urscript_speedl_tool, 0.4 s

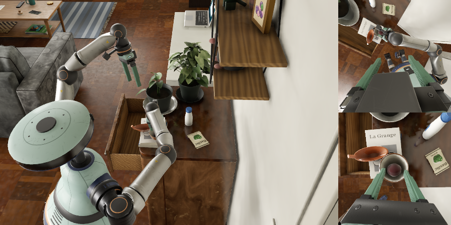R -94 1217 1233, 6 93 36, 99 0 -16, 53. L -179 848 1165, 19 97 -16, 55 -24 -80, 80. Camera 2139, -2 67 75, 100 3 0

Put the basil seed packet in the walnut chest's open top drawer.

speedl(in_tool([-0.163, 0.060, -0.163, 0.00, 0.00, 0.00]), a=5) # right
rq_move(86) # right
speedl(in_tool([0.160, 0.199, 0.092, -1.02, 0.14, 0.07]), a=5) # left
rq_move(0) # left
